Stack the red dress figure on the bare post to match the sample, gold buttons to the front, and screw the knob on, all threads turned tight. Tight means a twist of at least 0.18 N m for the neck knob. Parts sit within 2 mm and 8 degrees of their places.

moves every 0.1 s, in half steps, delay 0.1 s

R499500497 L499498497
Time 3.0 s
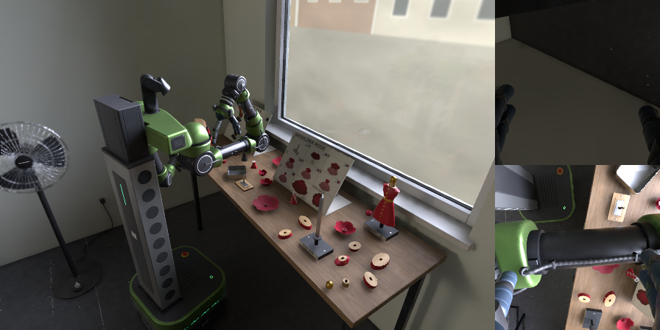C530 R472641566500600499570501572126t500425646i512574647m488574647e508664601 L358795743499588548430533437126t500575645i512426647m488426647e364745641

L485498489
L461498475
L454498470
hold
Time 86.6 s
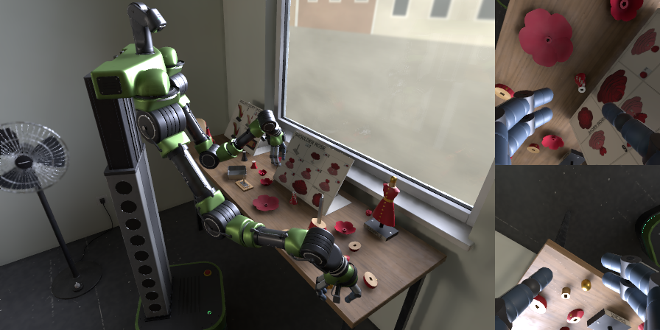C530 R561701399505598517404500529052t500465646i512533646m488534647e474663445 L536678572515598491553500585052t500535646i512466647m488466647e451674580

B501500499
B508504492
B520510480
B530514470
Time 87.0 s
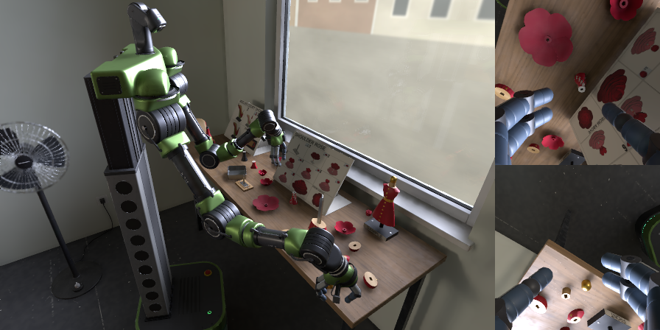C530 R561700398505598517404500529052t500465646i512533646m488534647e474663445 L537677572515598491553500585052t500535646i512466647m488466647e453674580

B531514469
B523511477
R496498499
hold
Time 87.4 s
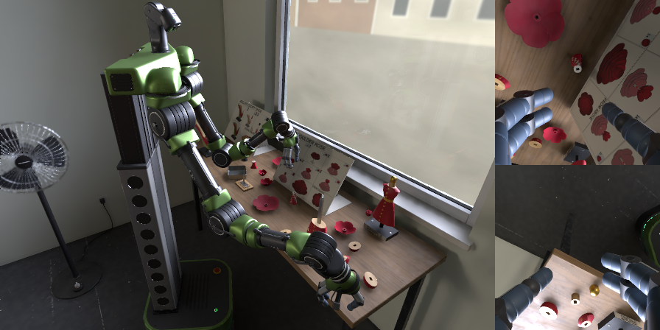C530 R562701393506599516407500537052t500465646i512533646m488534647e478663446 L553679568513599489560501580052t500535646i512466647m488466647e467674582

hold
hold
hold
hold
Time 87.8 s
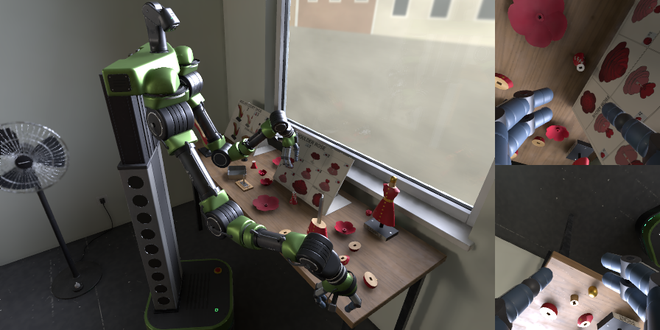C530 R559700391507598516407501537052t500465646i512533646m488534647e477663446 L550677566514598490560499580052t500535646i512466647m488466647e467674582

hold
hold
hold
hold
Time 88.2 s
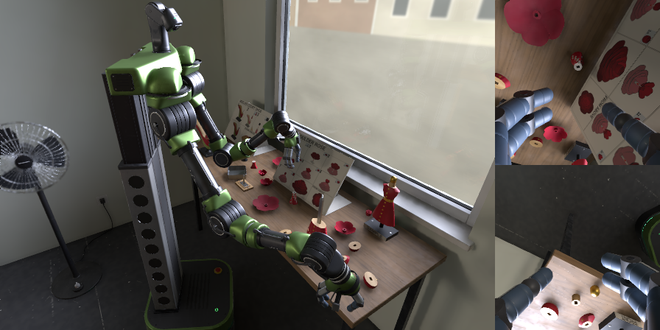C530 R561701393506599516407500537052t500465646i512533646m488534647e478663446 L552678567513599489560500580052t500535646i512466647m488466647e468674582

hold
hold
R497500516492482501500t500499500i500502500m500502500
R493502532485462501500t500498500i500503500
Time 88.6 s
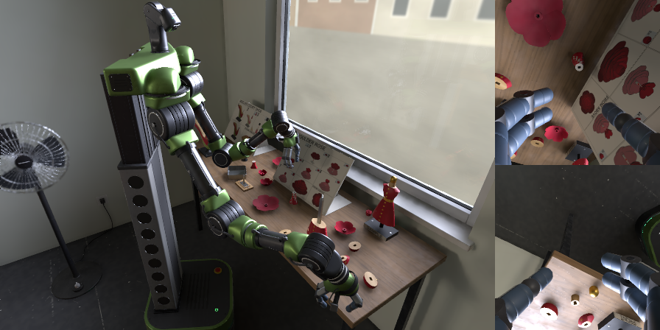C530 R560701392507598516407500537052t500465646i512533646m488534647e477663446 L551678567514599490560500580052t500535646i512466647m488466647e467674582

R485506552476440504500m500502500 L496498501
R481508566470424505500
R482508574467414503500
R481510577467410503500
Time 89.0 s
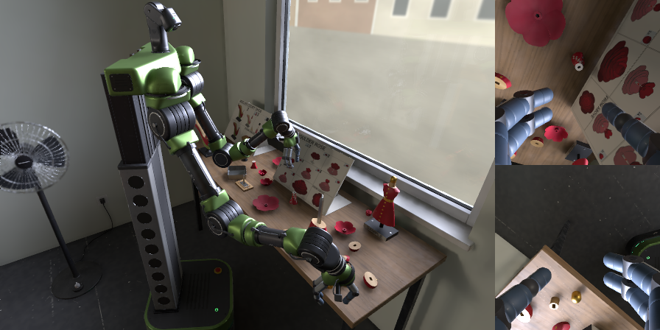C530 R559702399501600505400501509055t500463646i512536646m488535646e476667451 L551678567514599490560500580052t500535646i512466647m488466647e467674582

R482510579467410503500
R479510578465410504500
R480510580465410504500
R477510578467410503500
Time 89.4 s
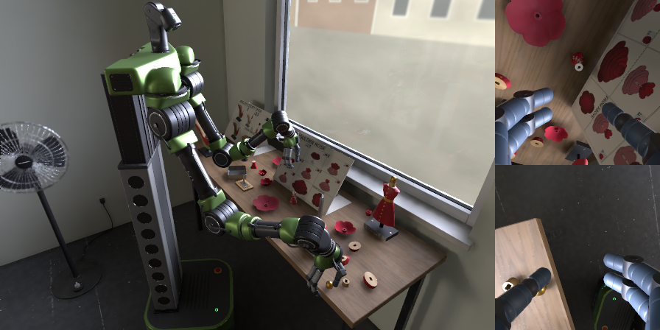C530 R556704412502599485410495457056t500463646i512536646m488535646e471672460 L551678567514599490560500580052t500535646i512466647m488466647e467674582

R477512578467410503500
R477512578467410501500
R477512578467408501500
R477510576467410501500
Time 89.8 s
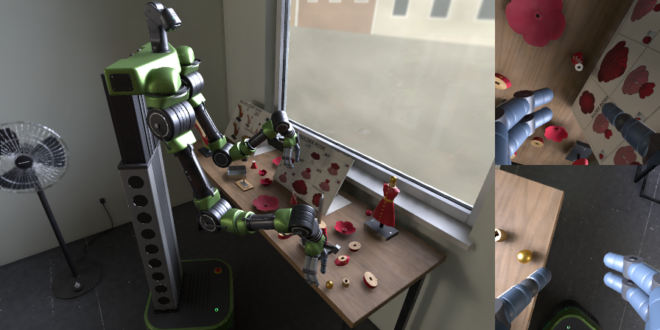C530 R553706424512594469444481420056t500463646i512536646m488535646e465677468 L551678567514599490560500580052t500535646i512466647m488466647e467674582

R477510576465410502500
R478510576465410502500
R478510576464410500500
R478510574464410500500
